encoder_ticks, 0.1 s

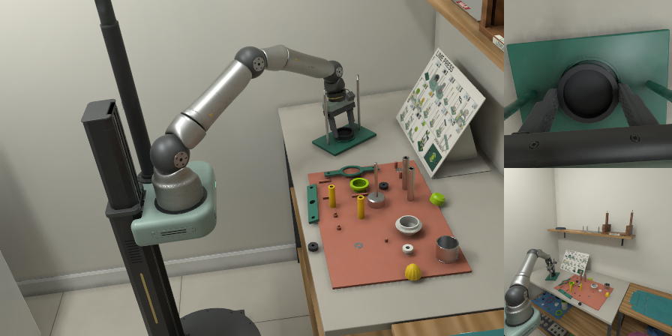R joints -40 60 -9 61 -5 61 98, 613 356 40, 11 -18 -98, -87 -50 0, 70. Torso joints 550. Base. Camera 310 -1445 1086, -2 84 -54, 99 -6 -13
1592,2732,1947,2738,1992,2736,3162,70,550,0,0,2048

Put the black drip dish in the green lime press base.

1592,2736,1947,2741,1992,2740,3163,60,550,0,0,2048
